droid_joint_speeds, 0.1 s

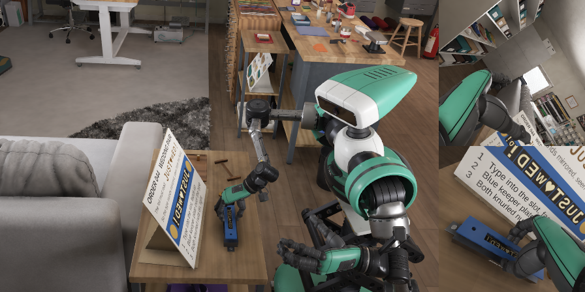R joints 101 21 -97 112 45 -88 99, 493 37 44, 4 0 -100, 100 -7 4, 34, tips 15 21 124, 24 70 125, 6 71 125, -10 43 56, -22 42 51. L joints 2 34 70 128 96 -63 71, 401 446 377, 65 -75 11, -76 -65 1, 96, tips 15 12 123, 21 -106 124, 4 -106 125, -13 -107 122, -28 -104 102. Torso joints 151. Base. Camera 678 1100 1029, -10 -84 -54, -99 9 6

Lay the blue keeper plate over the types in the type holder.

[-0.01, -0.02, 0.00, -0.04, -0.01, 0.02, -0.01, 0.80, 0.000, 0.000, 0.000, 0.000, 0.000, 0.000, 0.000, 0.000, 0.000, 0.000, 0.000, 0.000, 0.000, 0.000, 0.000, 0.00, 0.00, 0.00, 0.00, 0.00, 0.00, 0.00, 0.00, 0.000, 0.000, 0.000, 0.000, 0.000, 0.000, 0.000, 0.000, 0.000, 0.000, 0.000, 0.000, 0.000, 0.000, 0.000, 0.000, 0.000, 0.000, 0.00]
